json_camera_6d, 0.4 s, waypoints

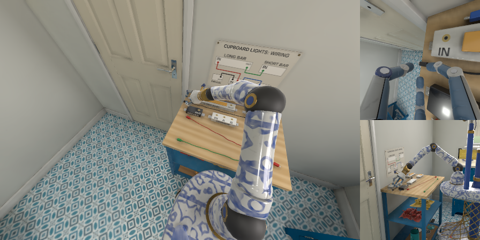R 61 -152 868, -46 -4 89, 44 86 26, 31, tips 0 -23 146, 21 12 145, -20 12 146. Base. Camera 659, 0 -60 -80
{"arm": {"position": [0.061, -0.152, 0.868], "rotation": [0.777, -0.506, 0.375, 0.435, 0.862, 0.261], "gripper": 0.031, "thumb": [0.000, -0.023, 0.146], "index": [0.021, 0.012, 0.145], "middle": [-0.020, 0.012, 0.146]}, "base": [0.000, 0.000, 0.000]}

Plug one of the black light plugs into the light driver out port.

{"arm": {"position": [0.044, -0.165, 0.885], "rotation": [0.796, -0.488, 0.357, 0.395, 0.867, 0.304], "gripper": 0.031, "thumb": [0.000, -0.024, 0.147], "index": [0.021, 0.012, 0.147], "middle": [-0.021, 0.012, 0.147]}, "base": [0.000, 0.000, 0.000]}
